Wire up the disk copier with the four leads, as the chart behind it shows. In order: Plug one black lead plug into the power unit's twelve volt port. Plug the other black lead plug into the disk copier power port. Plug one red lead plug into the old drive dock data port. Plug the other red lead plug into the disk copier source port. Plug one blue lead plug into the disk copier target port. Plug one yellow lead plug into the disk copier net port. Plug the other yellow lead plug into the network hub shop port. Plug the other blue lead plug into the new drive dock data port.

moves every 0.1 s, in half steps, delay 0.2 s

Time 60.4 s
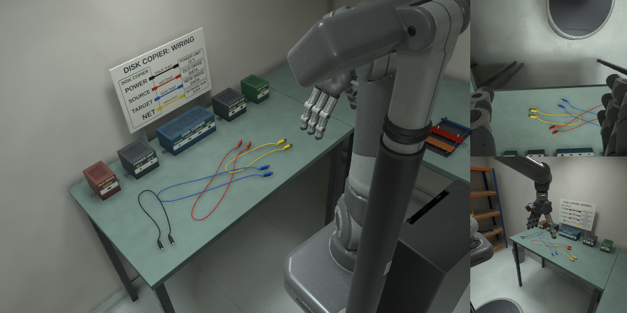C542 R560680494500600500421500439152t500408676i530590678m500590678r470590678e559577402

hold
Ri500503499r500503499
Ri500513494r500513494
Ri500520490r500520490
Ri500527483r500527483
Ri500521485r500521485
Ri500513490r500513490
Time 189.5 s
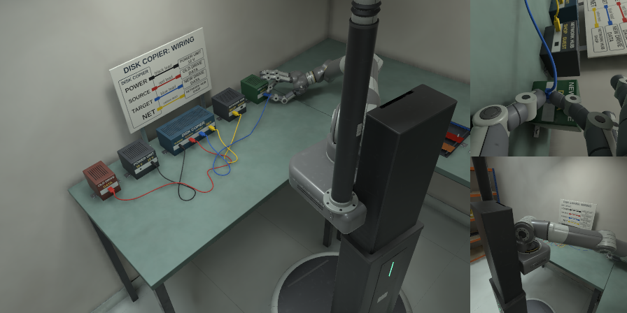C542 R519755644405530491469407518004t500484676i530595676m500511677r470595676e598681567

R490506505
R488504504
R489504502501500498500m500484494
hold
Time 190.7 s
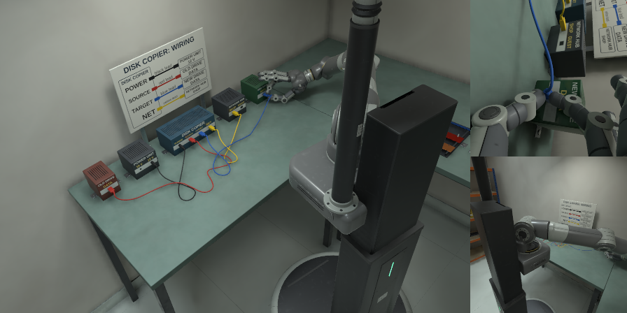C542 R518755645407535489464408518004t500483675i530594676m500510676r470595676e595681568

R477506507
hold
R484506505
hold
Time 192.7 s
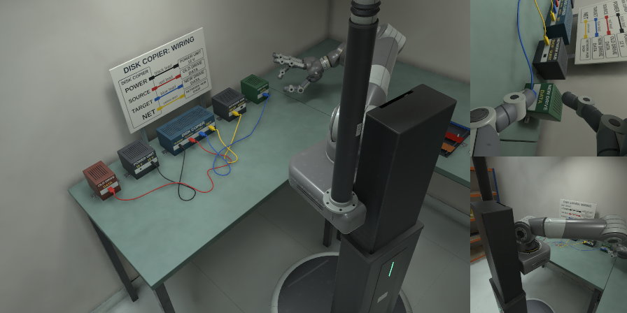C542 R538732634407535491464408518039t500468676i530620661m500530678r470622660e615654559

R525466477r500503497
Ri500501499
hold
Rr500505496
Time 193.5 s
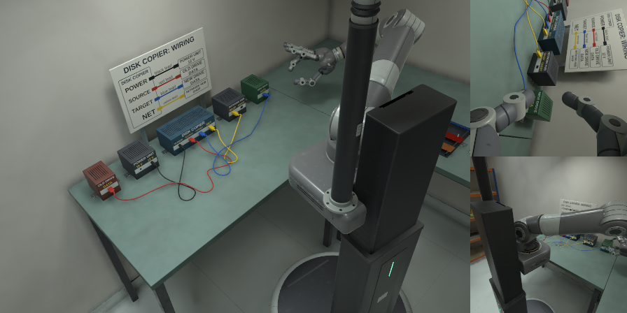C542 R545723628407535489464409518039t500467676i530625657m500530678r470625657e620645553

hold
hold
hold
hold
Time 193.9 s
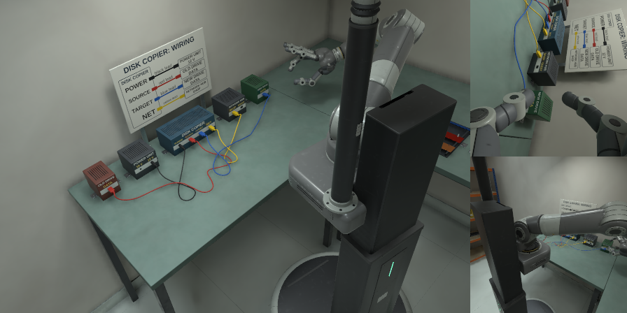C542 R545723628407535489464408518039t500467676i530625657m500530678r470625657e620645553

hold
hold
hold
hold
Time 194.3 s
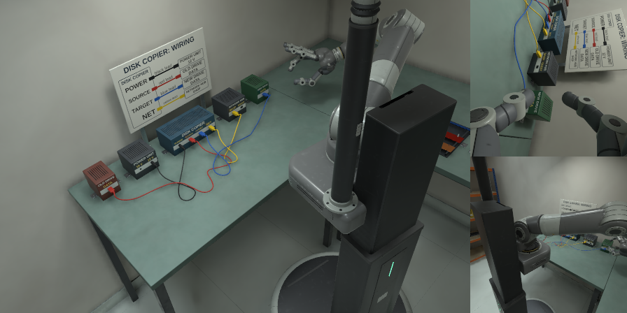C542 R545722628407535489464408518039t500467676i530625657m500530678r470625657e620645553

done
